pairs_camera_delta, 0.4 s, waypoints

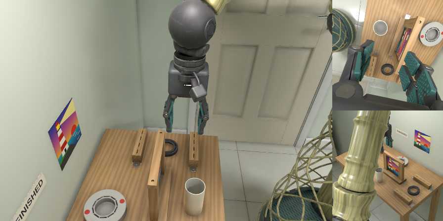R 46 27 617, -1 80 59, -100 -6 7, 60. Base. Camera 691, 0 -80 -60

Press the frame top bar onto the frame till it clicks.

position x=+0 y=-1 z=+0 rotation rx=+0.2 ry=-0.3 rz=-0.4 | base forward=+0 left=+0 turn_left=+0.0
